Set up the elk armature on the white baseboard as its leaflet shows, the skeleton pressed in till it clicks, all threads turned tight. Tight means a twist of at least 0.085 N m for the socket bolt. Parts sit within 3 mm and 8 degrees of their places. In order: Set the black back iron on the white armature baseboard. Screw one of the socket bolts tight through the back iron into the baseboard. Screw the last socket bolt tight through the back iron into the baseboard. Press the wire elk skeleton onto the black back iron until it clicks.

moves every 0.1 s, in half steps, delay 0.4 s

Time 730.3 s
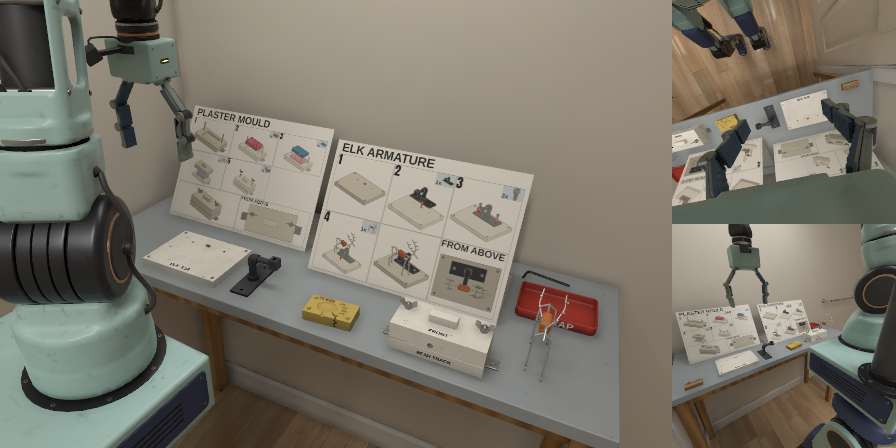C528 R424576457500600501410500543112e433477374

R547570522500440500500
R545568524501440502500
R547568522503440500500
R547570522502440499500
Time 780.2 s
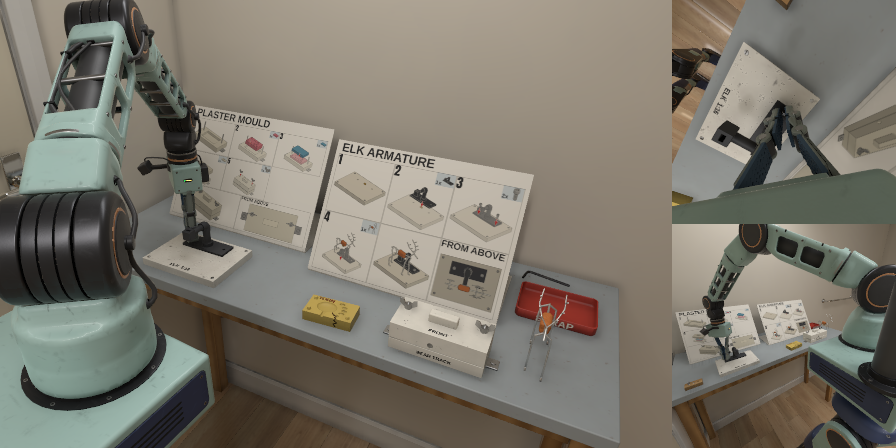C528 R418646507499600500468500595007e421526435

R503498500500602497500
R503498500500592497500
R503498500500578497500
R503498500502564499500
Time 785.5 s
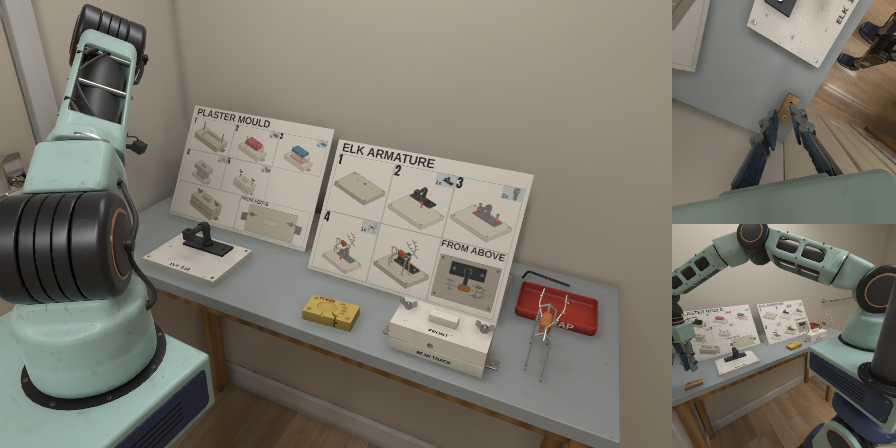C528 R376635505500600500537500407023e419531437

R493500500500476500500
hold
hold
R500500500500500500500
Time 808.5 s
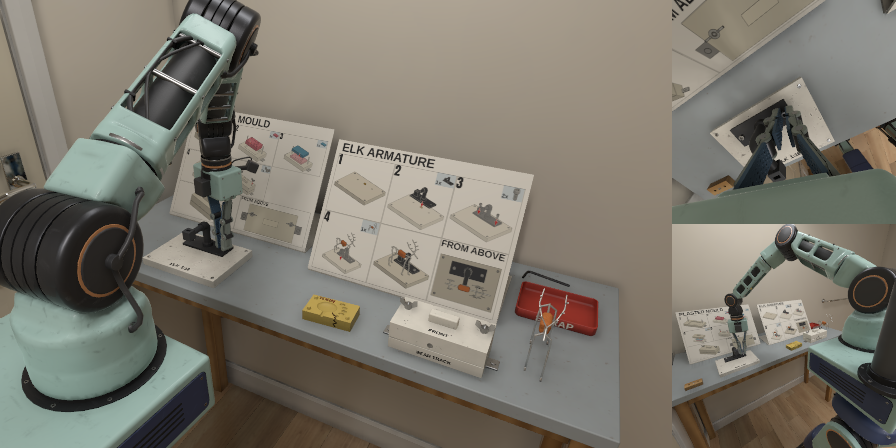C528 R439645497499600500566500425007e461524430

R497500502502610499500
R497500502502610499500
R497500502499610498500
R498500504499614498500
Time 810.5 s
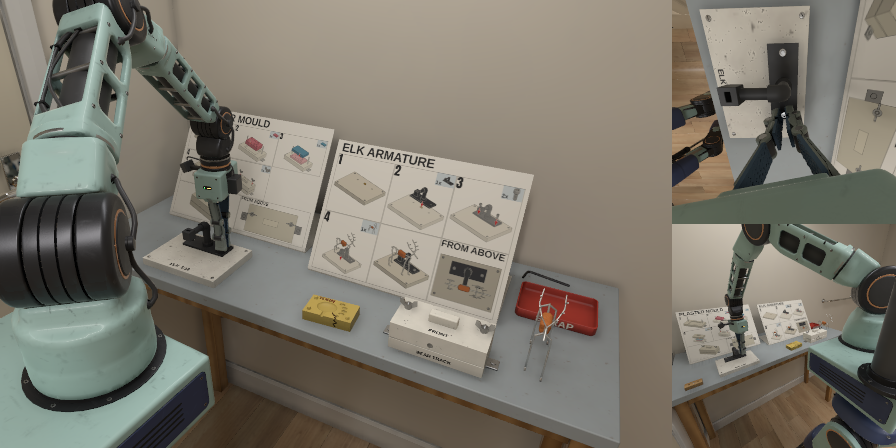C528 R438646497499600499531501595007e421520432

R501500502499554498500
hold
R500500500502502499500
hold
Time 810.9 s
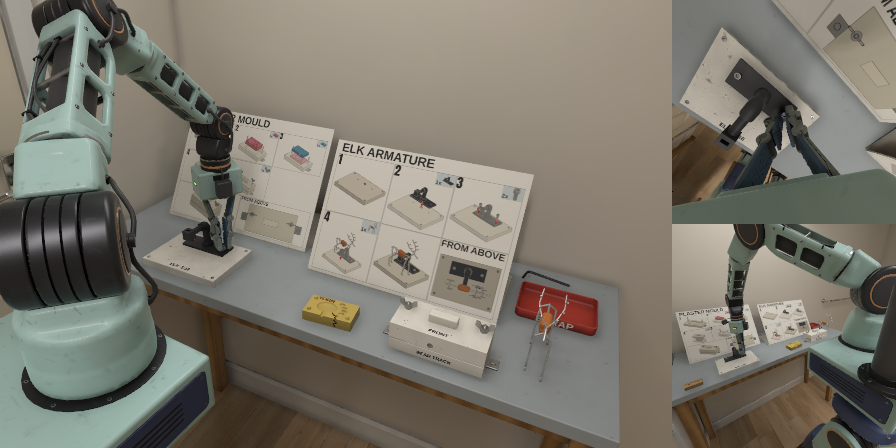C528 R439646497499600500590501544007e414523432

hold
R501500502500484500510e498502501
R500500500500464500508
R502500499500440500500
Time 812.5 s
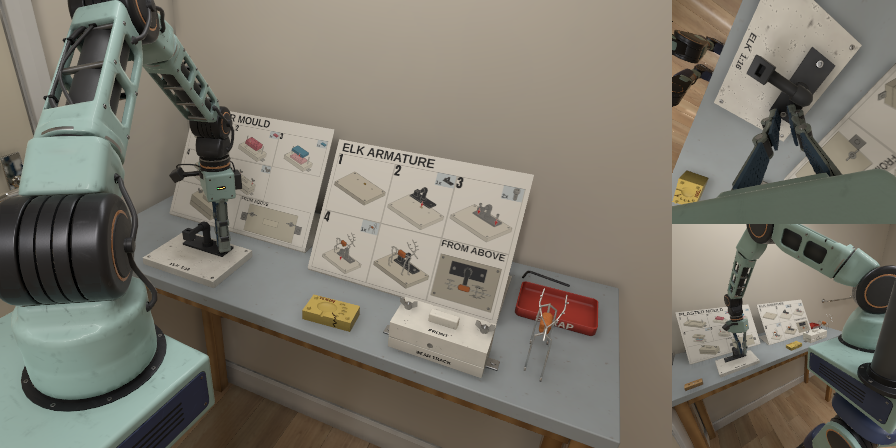C528 R439646497500600500452500588016e426519432

R500500500500390503500
R500500500500390503500
R502502499500388500500
R500502500500390500500
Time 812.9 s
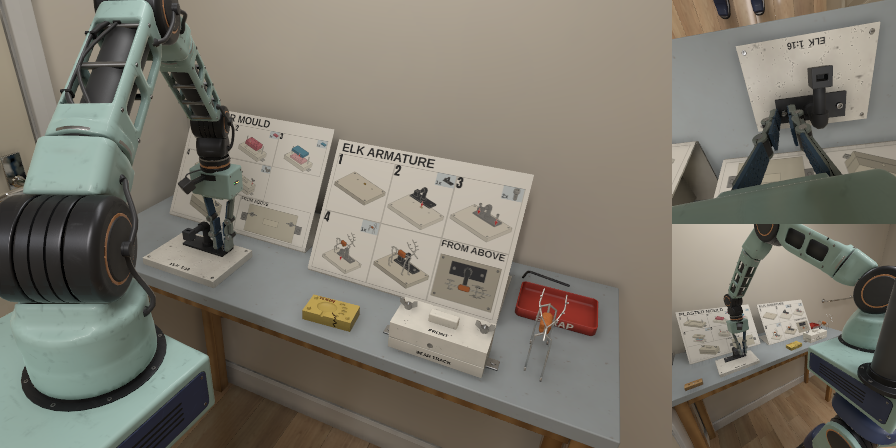C528 R439646497500600500403500523016e434518431

R499500498501392502500
R500500500501388502500
R500500500500390500500
R498500501498388501500
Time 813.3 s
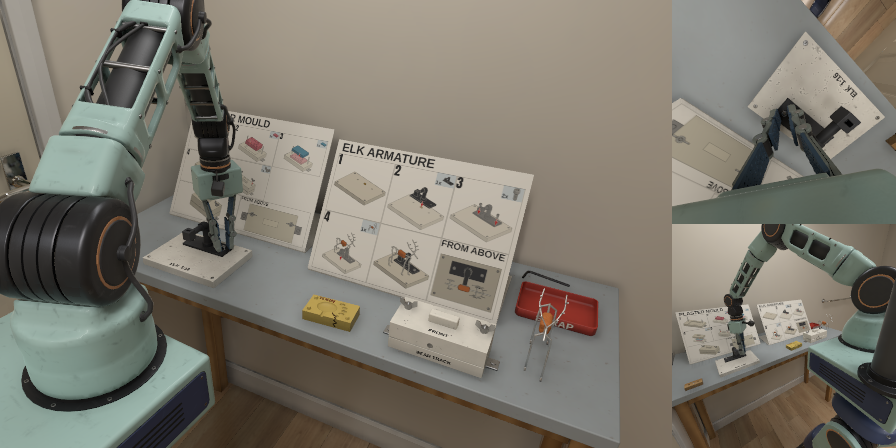C528 R439646497500600500418500443016e443518431

R500500500498390501500
R502500499501390502500
R500500500501388502500
R500500500500390500500
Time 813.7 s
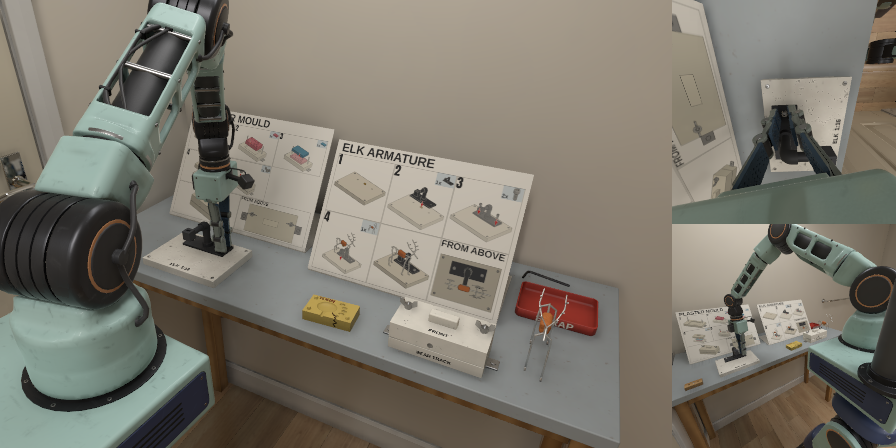C528 R439646497500600500487500401016e451520431

R500502500500390500500
R498500501500388503500
R500500500498392501500
R501500502500398500500
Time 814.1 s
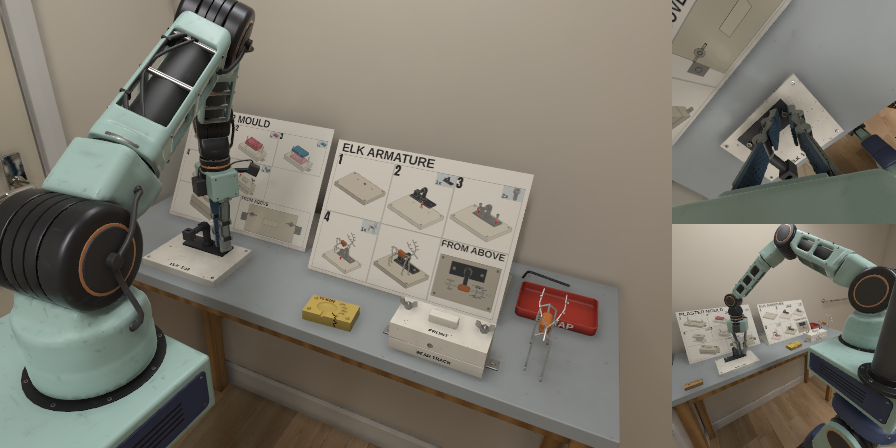C528 R439646497500600500565500424016e459523430

R500502500501410502500
R500500500501446502500
R500500500500480500500
hold
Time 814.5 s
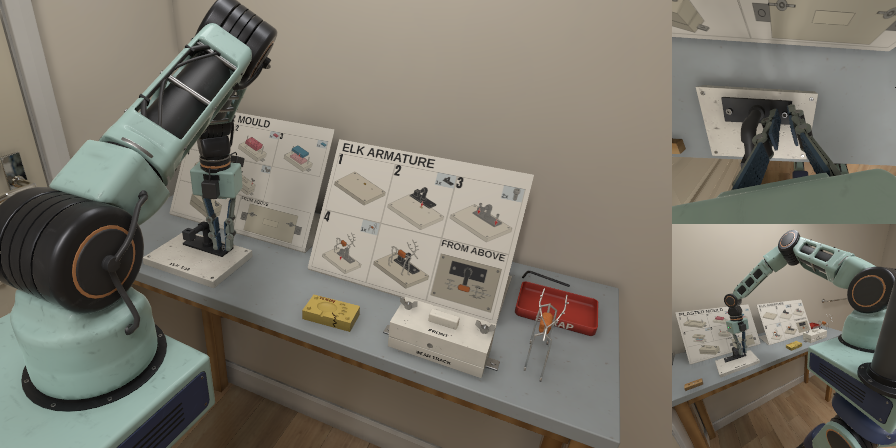C528 R439646497500600500600500496016e466527430

hold
R500500500500516500484
R500500500500536500500
R500500500500562500500
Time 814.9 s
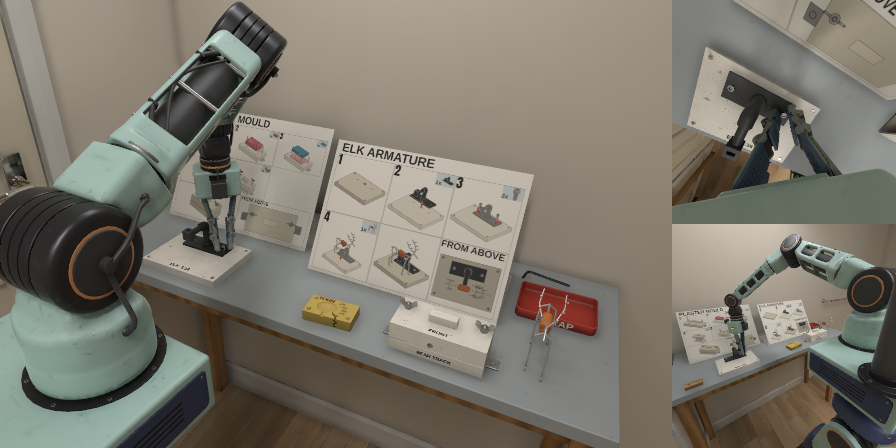C528 R439646497500600500595500530016e470529430

R499500498500582500500
R499500498500600500500
R499500498499606498500
R497500500499612498500
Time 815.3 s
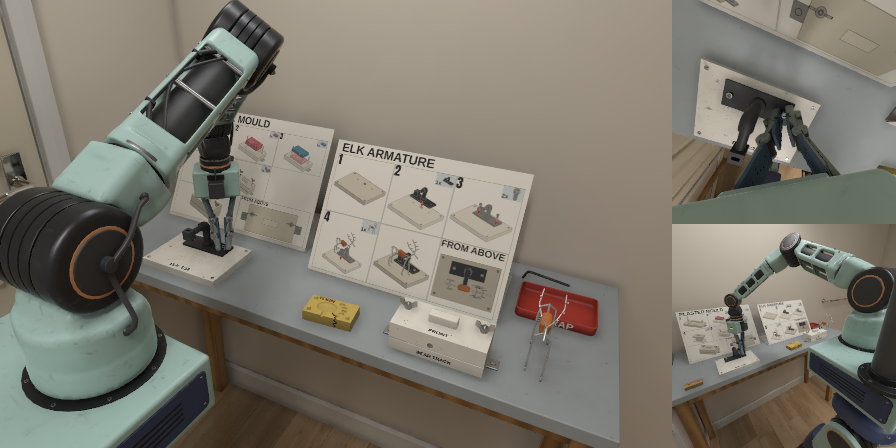C528 R439646498500600500599500512008e469528430

R497500500499610498500
R497500500499610498500
R496500501499610498500
R496500501500612500500
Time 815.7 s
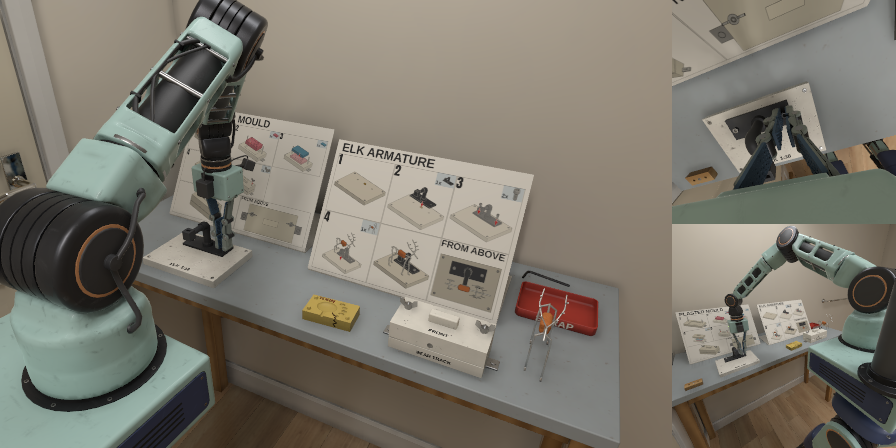C528 R439646497500600500580500440007e463525430

R496500501502612499500
R494500502500610497500
R495500504499612498500
R495500504500612500500
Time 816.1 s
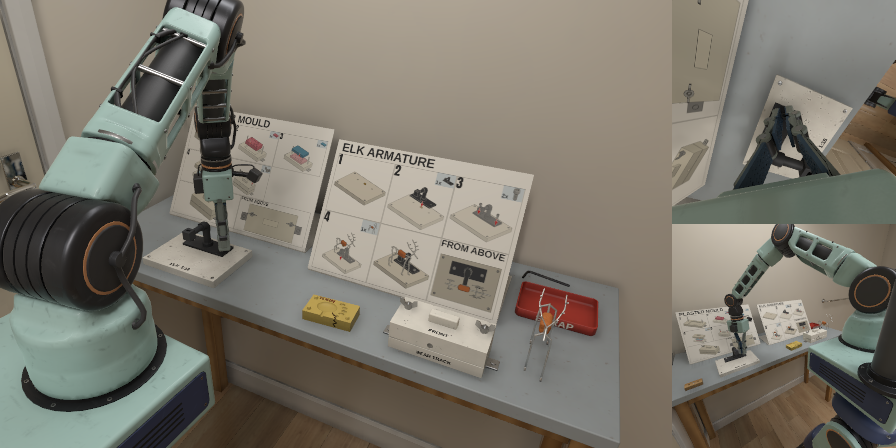C528 R439646497500600500509500400007e456521431

R496500505502612499500
R496500505502610499500
R496500505502610499500
R498500507502610499500
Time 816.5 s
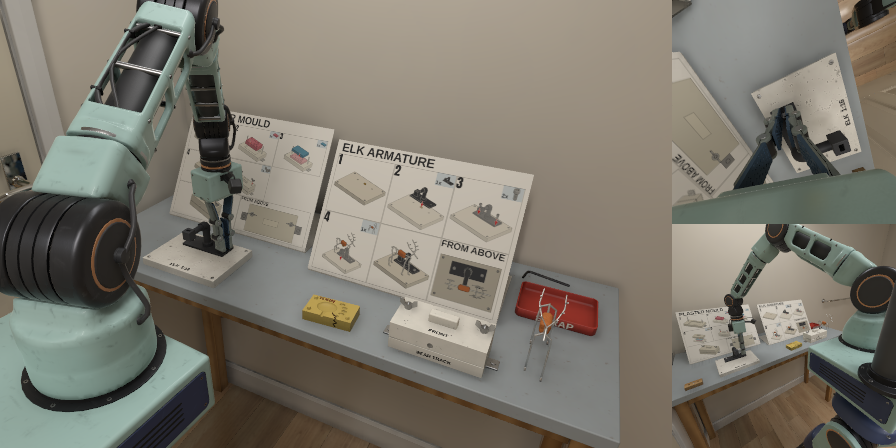C528 R439646497500600499432499426007e448519431

R498500507502612499500
R499498506502612499500
R499498506500610497500
R499498506500612497500
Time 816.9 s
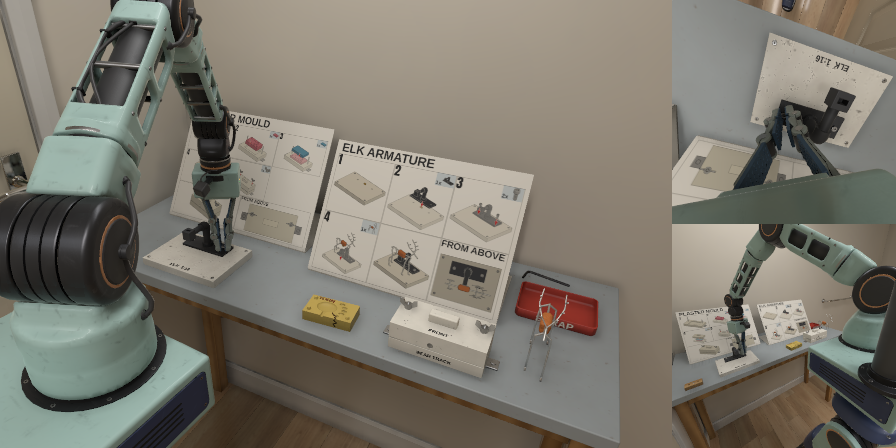C528 R439646497500600499400500500007e440518431

R499498506500612497500
R501498504503612498500
R501498504503610498500
R501498504500612497500e454512499
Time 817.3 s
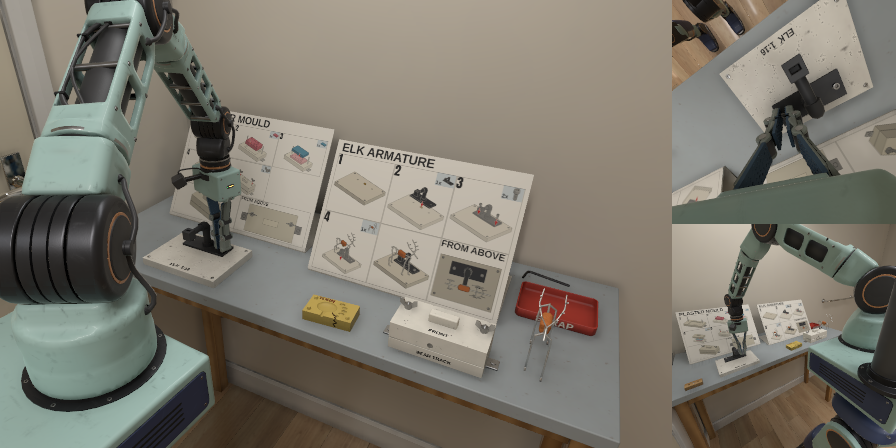C528 R438646497500600499434501575007e431518432

R502498503499610498500
R501498502500610497500
R501498502500608497500
R501498502500604497500
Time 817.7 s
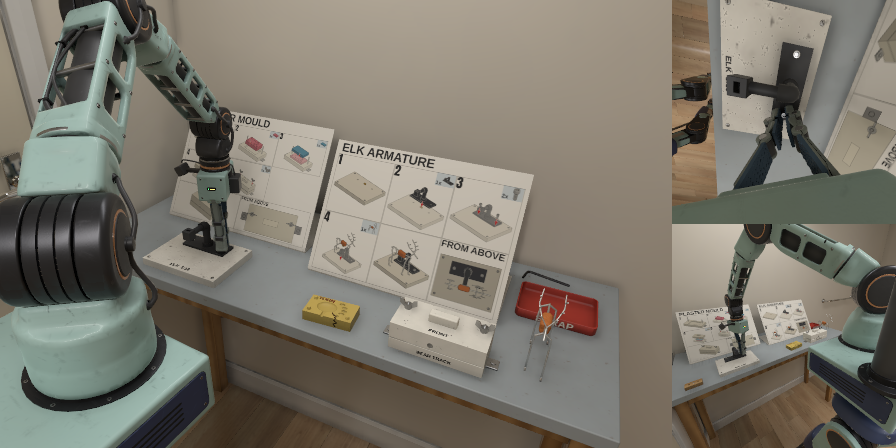C528 R438646497499600500512500599007e423519432

R501498502500590497500
R500498500500554497500
R498498501500520500500
hold
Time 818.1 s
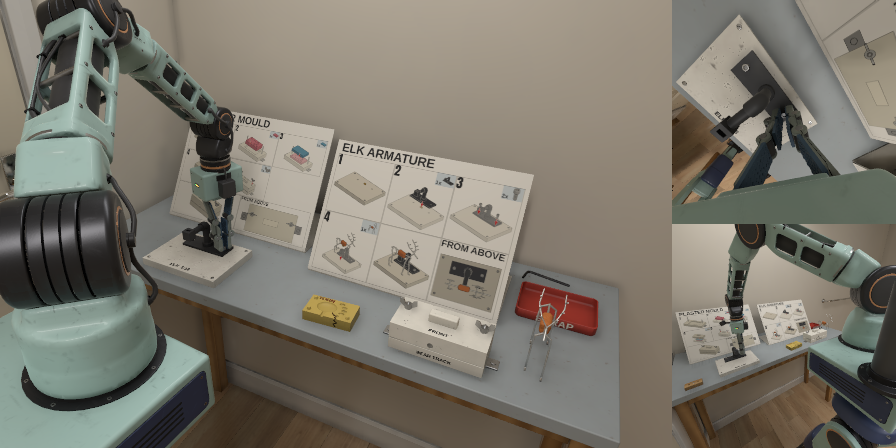C528 R438646497499600500580501560007e415523432

hold
R498498501500482500510
R498498501500464500508
R500500497500438500500
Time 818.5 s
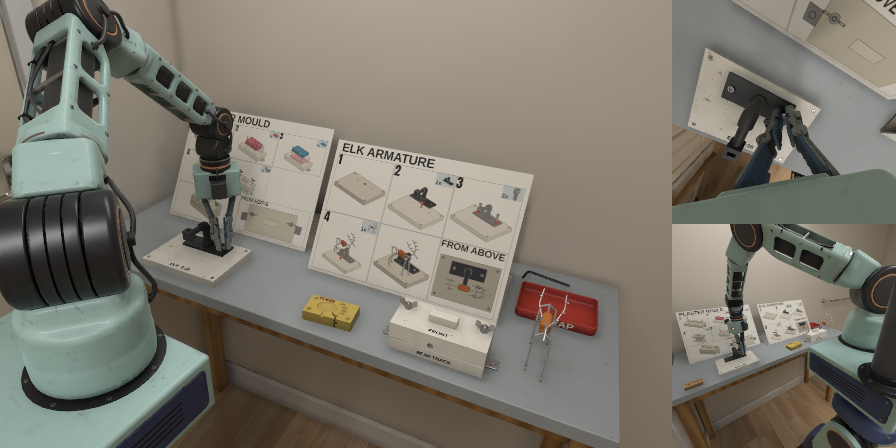C528 R439646497500600500596500529007e411524432

R500500497500418500500
R502500499500402500500
R500500500498392501500
R502500499498390501500
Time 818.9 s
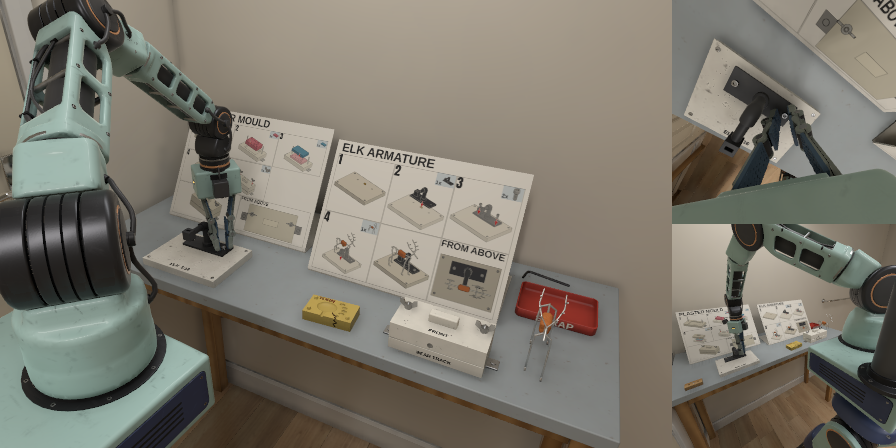C528 R438646498500600500589500546016e412524432

R500500500501390502500
R500500500501390502500e532490499
R500500500498390501500
R500500500498390501500
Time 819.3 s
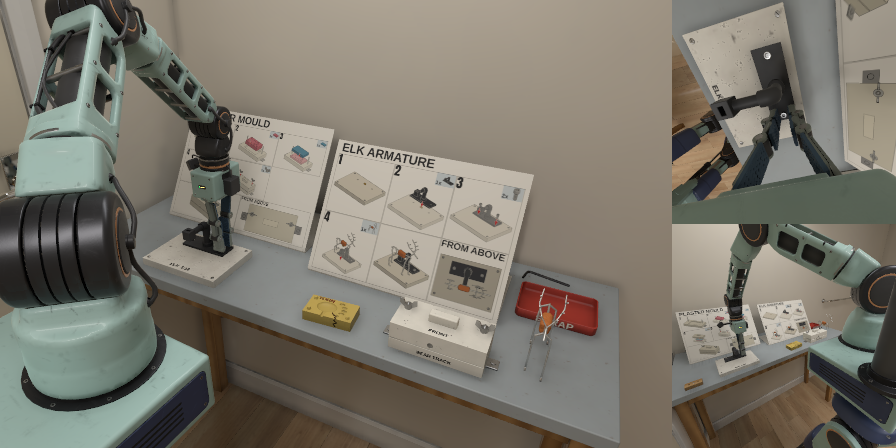C528 R438646497500600499533500594016e419521432

R500500500500388500500
R500500500501390502500
R500500500500388503500
R502500499498390501500
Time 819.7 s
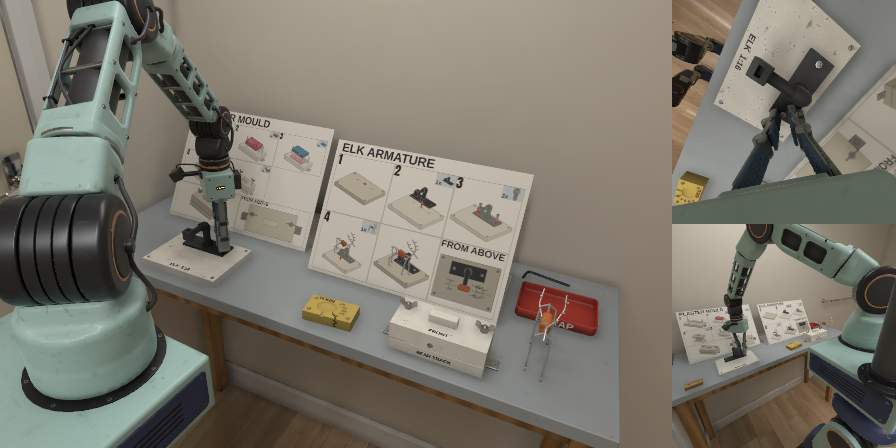C528 R438646497500600500452500588016e426519432

R500500500500390500500
R499500498500388500500
R500502500498390501500
R500502500500390503500
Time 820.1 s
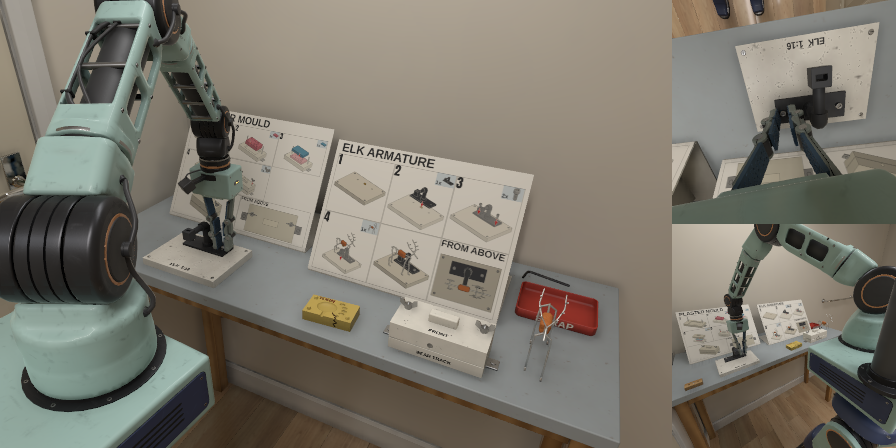C528 R439646497500600500403500523016e435518431

R500500500501390502500
R500500500501390502500
R500500500500390500500
R502500499500390500500
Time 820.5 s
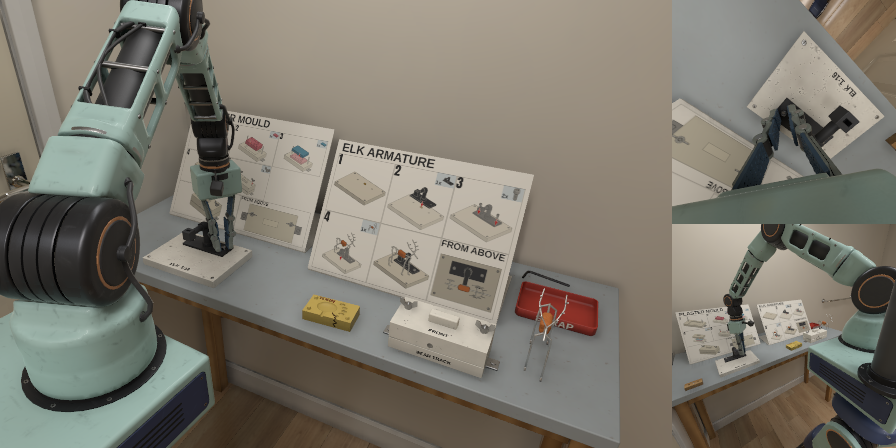C528 R439646497500600500418500443016e443518431

R499500498498388501500
R500502500498390501500
R501500502501390502500
R500500500501388502500
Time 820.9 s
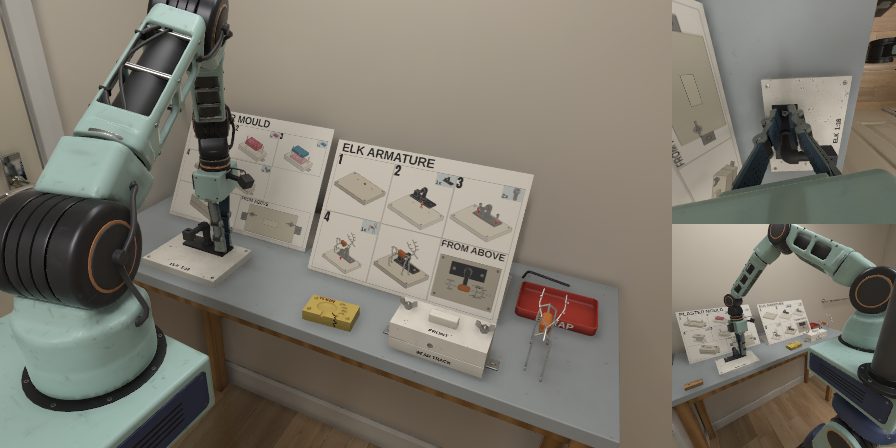C528 R439646498500600500487500401016e451520431

R500500500500390500500
R500500500498388501500
R500500500500390503500
R500500500501398502500
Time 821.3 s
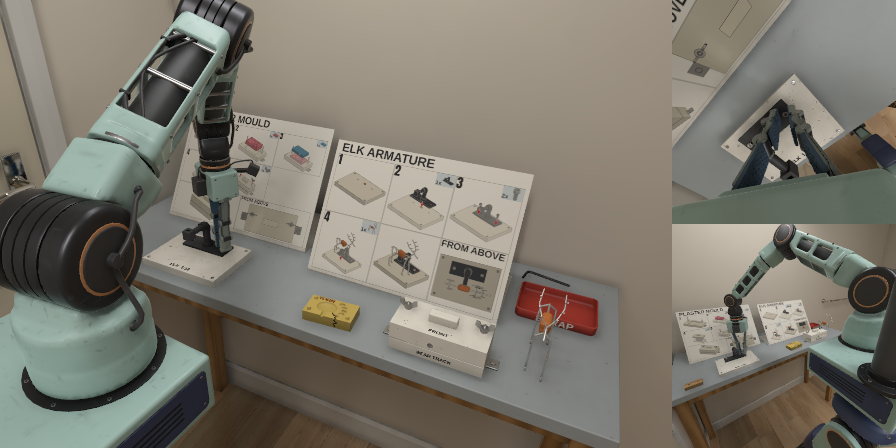C528 R439646497500600500565500424016e459523431

R500502500500410500500
R498500501500446500500
hold
hold
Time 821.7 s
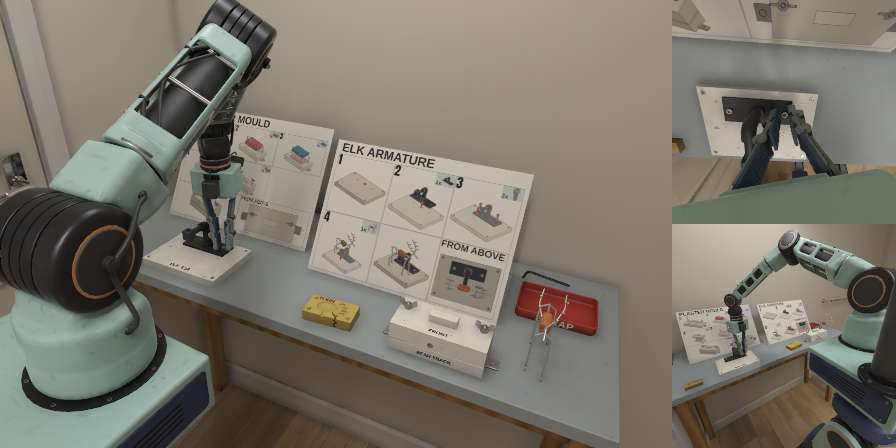C528 R439646497500600500600500497016e466527430

R500500500
R500500500500502500484
R500500500500514500500
R500500500500532500500
